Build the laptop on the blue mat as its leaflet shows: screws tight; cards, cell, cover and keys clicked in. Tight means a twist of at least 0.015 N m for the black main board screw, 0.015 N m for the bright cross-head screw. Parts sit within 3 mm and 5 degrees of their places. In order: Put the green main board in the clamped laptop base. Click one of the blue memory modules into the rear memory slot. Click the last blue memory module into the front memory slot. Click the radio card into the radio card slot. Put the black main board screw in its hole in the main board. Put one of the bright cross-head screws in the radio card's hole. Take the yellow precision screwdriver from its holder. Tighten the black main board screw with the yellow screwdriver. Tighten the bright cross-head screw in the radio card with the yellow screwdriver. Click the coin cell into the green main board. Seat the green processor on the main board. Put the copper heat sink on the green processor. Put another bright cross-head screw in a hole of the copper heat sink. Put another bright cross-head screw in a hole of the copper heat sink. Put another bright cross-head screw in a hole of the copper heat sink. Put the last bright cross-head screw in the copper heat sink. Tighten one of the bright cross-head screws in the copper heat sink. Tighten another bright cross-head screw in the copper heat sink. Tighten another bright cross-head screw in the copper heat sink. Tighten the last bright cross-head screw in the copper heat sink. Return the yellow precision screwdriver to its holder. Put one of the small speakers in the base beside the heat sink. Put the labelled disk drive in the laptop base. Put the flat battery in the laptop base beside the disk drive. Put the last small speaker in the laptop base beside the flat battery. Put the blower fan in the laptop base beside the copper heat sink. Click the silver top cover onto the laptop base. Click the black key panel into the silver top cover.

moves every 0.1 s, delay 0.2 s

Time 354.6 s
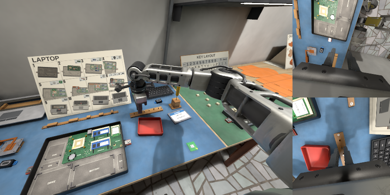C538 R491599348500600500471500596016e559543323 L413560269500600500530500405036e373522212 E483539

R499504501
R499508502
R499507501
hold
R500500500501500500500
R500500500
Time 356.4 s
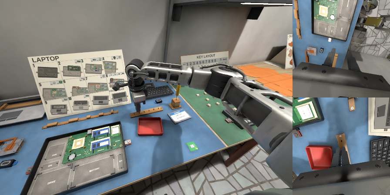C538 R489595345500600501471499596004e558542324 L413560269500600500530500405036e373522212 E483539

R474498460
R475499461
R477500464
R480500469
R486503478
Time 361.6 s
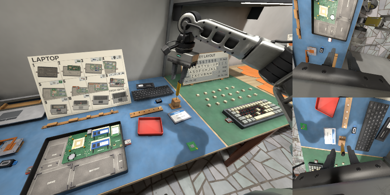C538 R536562360500600500437500577036e589527315 L413559269500600500530500405036e373522212 E483539

hold
hold
hold
R498510500500499499500
R498520501
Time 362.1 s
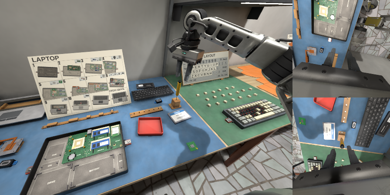C538 R542561364500600500437500578036e590526314 L413559269500600500530500405036e373522212 E483539

R498529501499500499500
R499533501499500499500
R500533500
R501528500
R501520499
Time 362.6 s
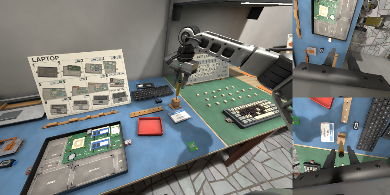C538 R541574364502600499436502577036e590530314 L413559269500600500530500405036e373522212 E483539

R500514499
R500507500
hold
hold
hold
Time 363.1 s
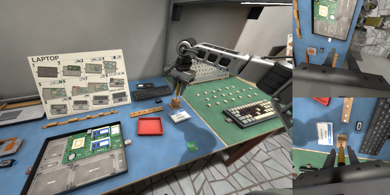C538 R541582364502600499436502577036e591534314 L413559269500600500530500405036e373522212 E483539

R500500500500500500464
hold
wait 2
R500493500
R500480500
R498467499500499500500
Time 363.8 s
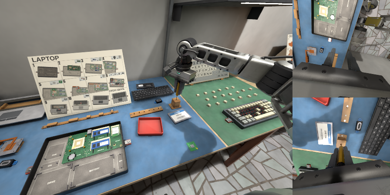C538 R541582364502600499436502577016e591534314 L413559269500600500530500405036e373522212 E483539

R496459497500497500500
R486465489500490500500e495483502
R472480477500479500500
R461494469499471500500
R458502466499468500500
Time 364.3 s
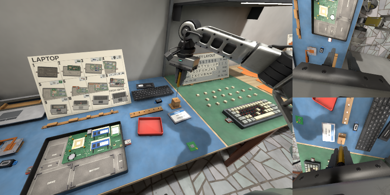C539 R538566362502600499431502572016e589528315 L413560269500600500530500405036e373522212 E483539

R457504465499466501500
R456505465499466501500
R456505465499467501500
R457504465499467501500e475491508
R457504465500467501500e473487507
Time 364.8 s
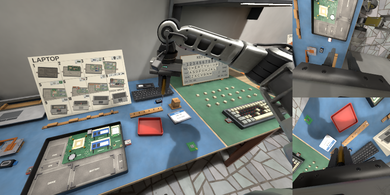C538 R519566346502600500404502527016e580528319 L413560269500600500530500405036e373522212 E483539

R457504465500467501500
R457504465499467501500
R457504465499467501500
R457505465500467501500
R457505465500467500500
